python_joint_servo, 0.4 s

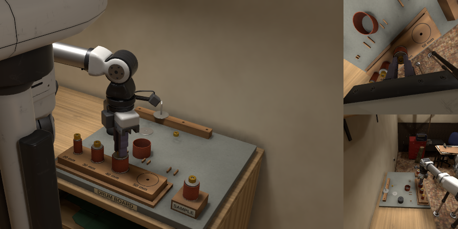R joints -69 99 87 143 82 84 -43, 533 -17 916, 0 0 -100, -52 -86 0, 16. Torso joints 628. Base. Camera -163 -486 1455, 80 38 -46, 46 -89 7
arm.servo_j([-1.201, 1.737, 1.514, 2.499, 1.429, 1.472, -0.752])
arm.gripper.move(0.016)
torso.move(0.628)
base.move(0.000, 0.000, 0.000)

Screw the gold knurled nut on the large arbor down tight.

arm.servo_j([-1.200, 1.686, 1.498, 2.499, 1.446, 1.519, 0.175])
arm.gripper.move(0.008)
